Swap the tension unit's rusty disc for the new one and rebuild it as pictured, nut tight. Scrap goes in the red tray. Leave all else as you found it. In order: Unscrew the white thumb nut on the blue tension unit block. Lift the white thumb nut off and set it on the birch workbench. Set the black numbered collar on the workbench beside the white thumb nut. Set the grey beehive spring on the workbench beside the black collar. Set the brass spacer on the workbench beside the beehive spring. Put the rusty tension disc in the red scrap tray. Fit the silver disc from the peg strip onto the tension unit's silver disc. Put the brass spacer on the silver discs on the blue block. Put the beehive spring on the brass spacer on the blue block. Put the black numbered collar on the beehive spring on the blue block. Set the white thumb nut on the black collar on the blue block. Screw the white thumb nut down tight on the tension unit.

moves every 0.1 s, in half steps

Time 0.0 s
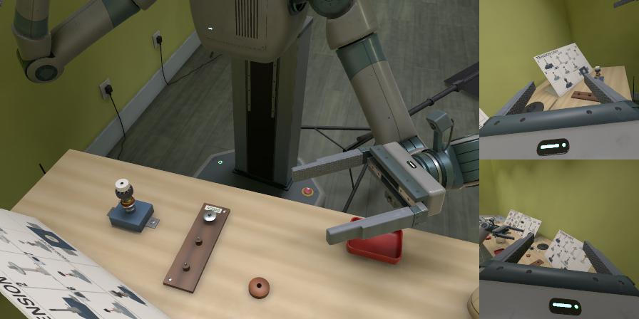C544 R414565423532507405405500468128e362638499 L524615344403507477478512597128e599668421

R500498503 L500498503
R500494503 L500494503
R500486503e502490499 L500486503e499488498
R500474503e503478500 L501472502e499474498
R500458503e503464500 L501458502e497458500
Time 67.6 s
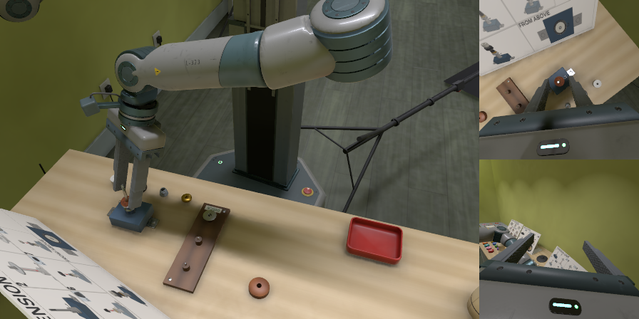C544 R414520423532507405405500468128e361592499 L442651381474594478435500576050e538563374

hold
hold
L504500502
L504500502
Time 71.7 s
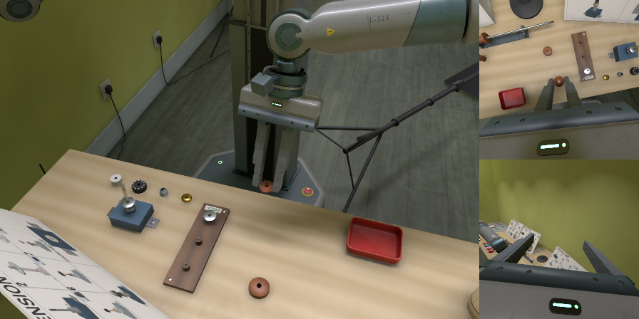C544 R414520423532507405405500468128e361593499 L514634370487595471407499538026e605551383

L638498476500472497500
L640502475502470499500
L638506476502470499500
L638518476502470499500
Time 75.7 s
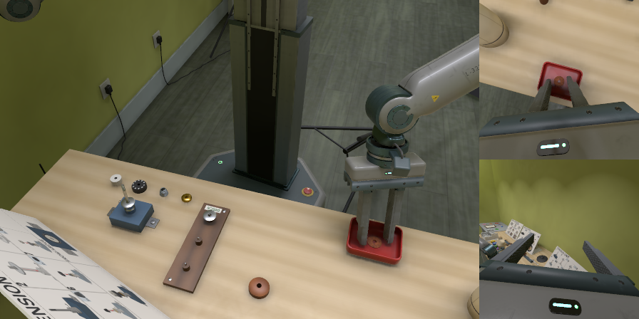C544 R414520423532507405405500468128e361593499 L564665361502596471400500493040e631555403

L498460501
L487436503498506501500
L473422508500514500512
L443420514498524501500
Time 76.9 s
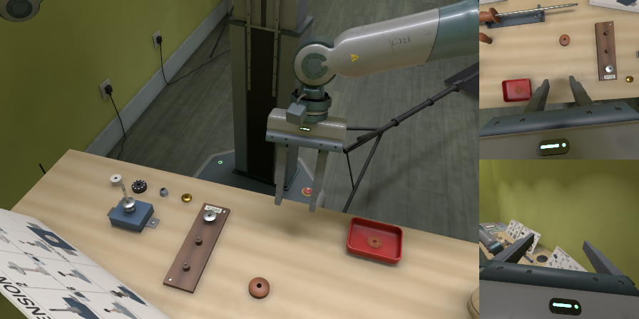C544 R414520423532507405405500468128e361593499 L522646369491595470405500530052e611554387

L370498528498526501500
L371504529498526501500
L371508529498528501500e380512456
L374518529498530501500e379518465
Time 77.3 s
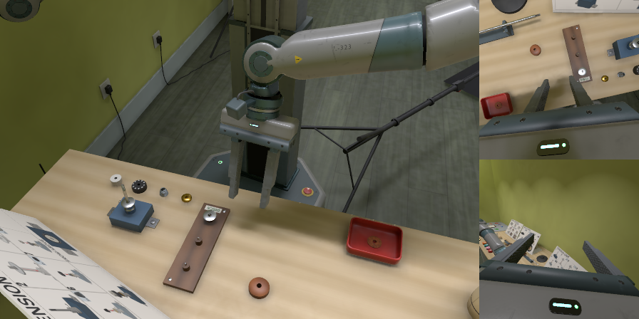C544 R414520423532507405405500468128e361593499 L500647374486595471410500544052e591558378

L380528527498530501500
L402546523498526501500
L429556517500522503500
L462550509500516503500
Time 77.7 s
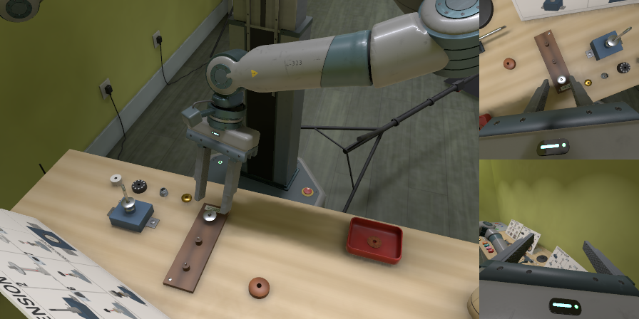C544 R414520423532507405405501468128e361593499 L484655377482595473418500557052e575562374

L484532505
L498516504
L501504502500500500500
hold
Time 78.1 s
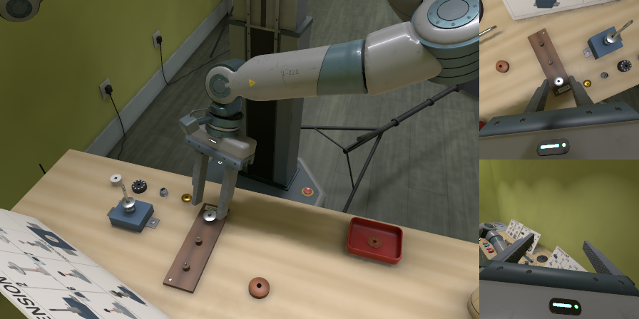C544 R414520423532507405405500468128e361593499 L482658377481595474419500559052e573565375

hold
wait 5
L503500500
hold
hold
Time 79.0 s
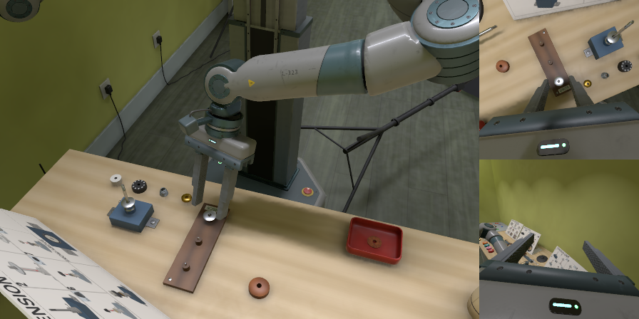C544 R414520423532507405405500468128e361593499 L483658377481595474419500559052e573565375

L503506500
L504514499
L504522499
L503522500
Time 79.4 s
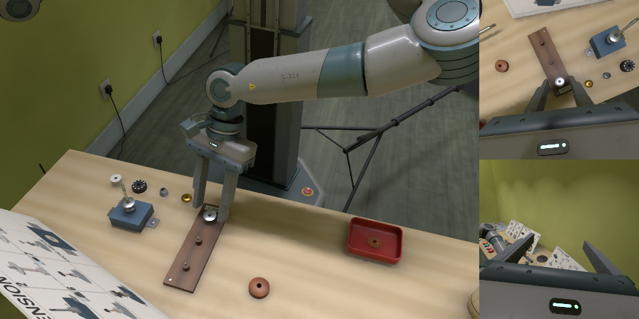C544 R414520423532507405405500468128e361593499 L483660377481595474419500559052e573566375

L502516503
hold
L501500502
hold
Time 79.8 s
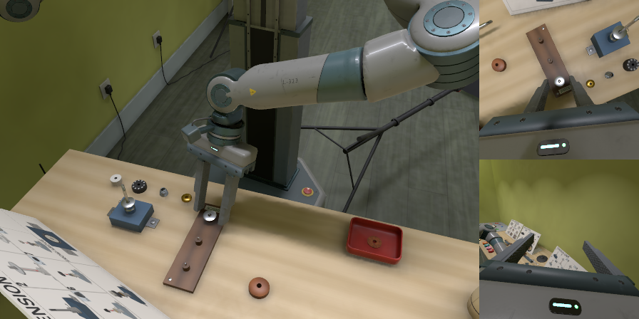C544 R414520423532507405405500468128e361593499 L483662377481595474419500559052e573567375

L501498502500500500464
hold
hold
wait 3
L500488500
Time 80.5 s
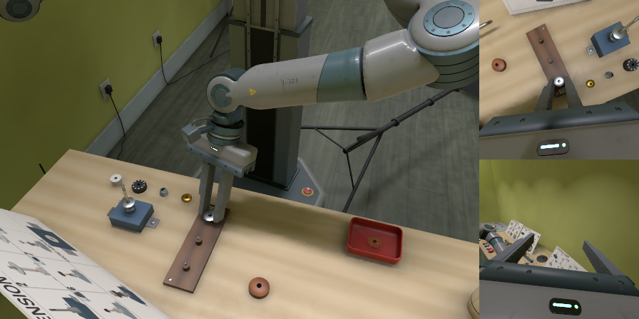C544 R414520423532507405405500468128e361593499 L483662377481595474419500559026e573567375

L500474500
L498448501498504501500
L494424502500506500500
L482402506500510500500
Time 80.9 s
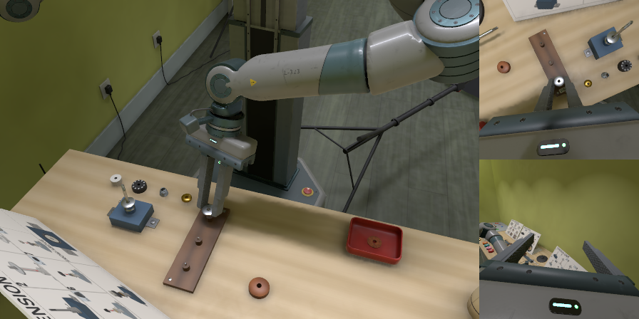C544 R414520423532507405405500468128e361593499 L483656377480595474420500560026e574563374

L465390504500512500500
L441396508500514500500
L417414511500516500500
L394440514500516500500
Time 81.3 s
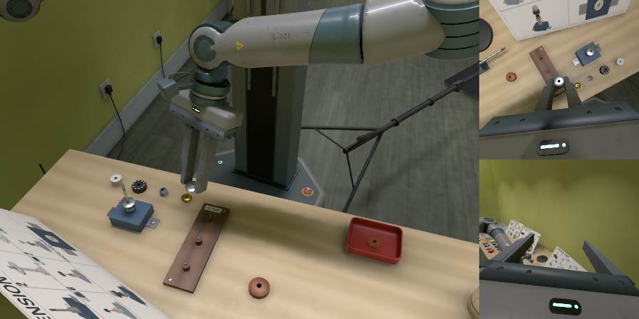C544 R414520423532507405405500468128e361593499 L474639378478595476425500566026e568553372

L381466513500516500500
L374486514500516500500e380492499
L377500514500514500500e382502505
L391516513498514501500e396512510
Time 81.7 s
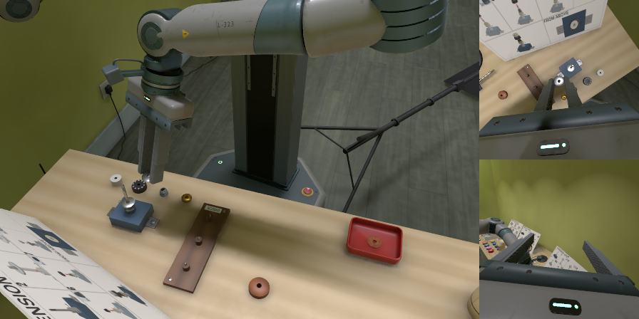C544 R414520423532507405405501468128e361593499 L454635380477595478431500573026e549551371

L413526512498512501500e420522511
L448528508e449520509
L477524503
L496514501
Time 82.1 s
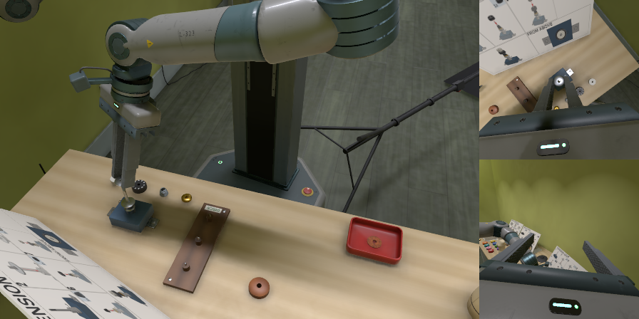C544 R414520423532507405405501468128e361592499 L442639381476595479435501576026e538554373

hold
hold
hold
L501500502
L501504502
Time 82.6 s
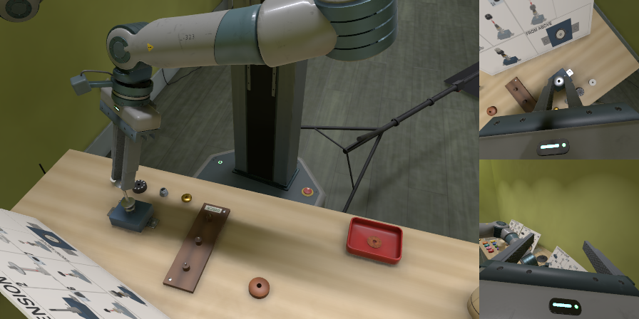C544 R414520423532507405405501468128e361593499 L442640381476595479435500576026e538554373

L503510500
L503514500
L503524500
L504536502
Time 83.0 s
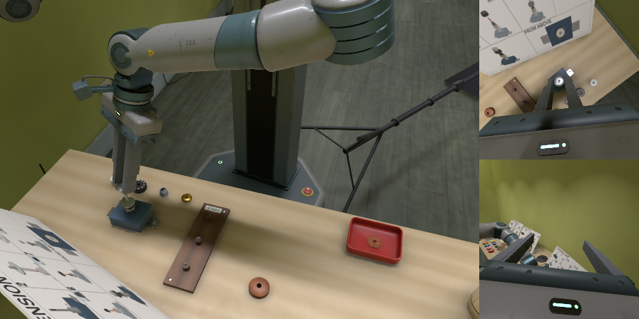C544 R414520423532507405405501468128e361593499 L442643381476595479435500576026e538556373

L504548502
L504552502
L501546502
L501536502
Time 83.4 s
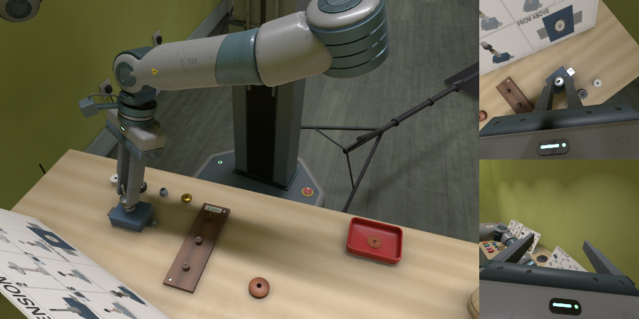C544 R414520423532507405405501468128e361593499 L442652381476595479435500576026e537561374

L503520500
hold
hold
hold
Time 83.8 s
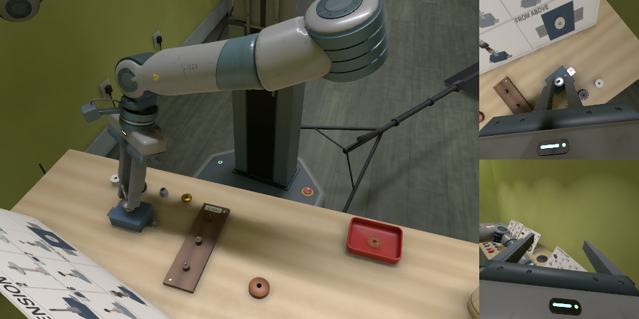C544 R414520423532507405405500468128e361593499 L442654381475595479435500576026e537563375

L501500502
hold
L501500502500500500518
hold
hold
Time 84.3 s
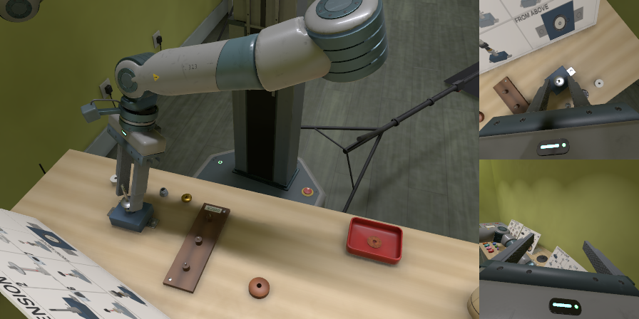C544 R414520423532507405405501468128e361593499 L442654381476595479435500576044e537563375

hold
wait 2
L503480500
L503464500
L503442500
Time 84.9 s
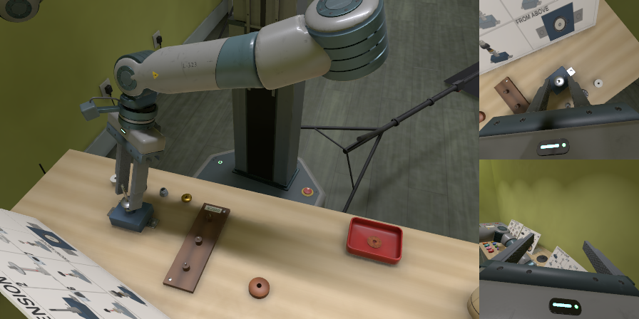C544 R414520423532507405405501468128e361593499 L442652381475595479435500576044e537562374

L505432504500500500503
L522426508
L543432520500498500500
L574450531500496500500
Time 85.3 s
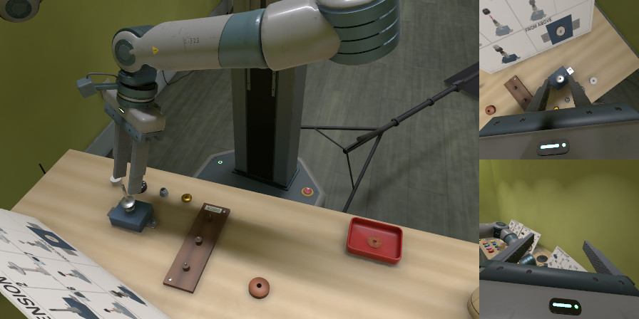C544 R414520423532507405405501468128e361593499 L444641382475595479435500576047e540555373

L599472543501494502500
L610508547502494499500
L604540546502494499500
L582578538502494499500
